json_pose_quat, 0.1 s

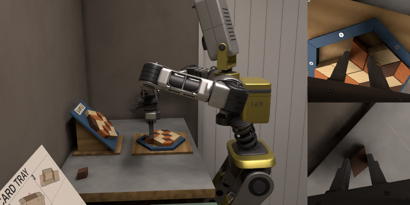R 411 -492 37, -10 -19 -98, -89 45 0, 32. L 367 -90 53, -1 0 -100, 10 -100 0, 35. Base. Camera 240 1313 538, 8 -97 -23, -100 -8 -2
{"right": {"position": [0.411, -0.492, 0.037], "rotation": [0.091, 0.521, -0.847, 0.056], "gripper": 0.032}, "left": {"position": [0.367, -0.090, 0.053], "rotation": [0.002, 0.999, 0.049, -0.008], "gripper": 0.035}, "base": [0.000, 0.000, 0.000]}

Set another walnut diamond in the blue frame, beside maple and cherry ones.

{"right": {"position": [0.411, -0.492, 0.039], "gripper": 0.029}, "left": {"position": [0.369, -0.089, 0.055]}}
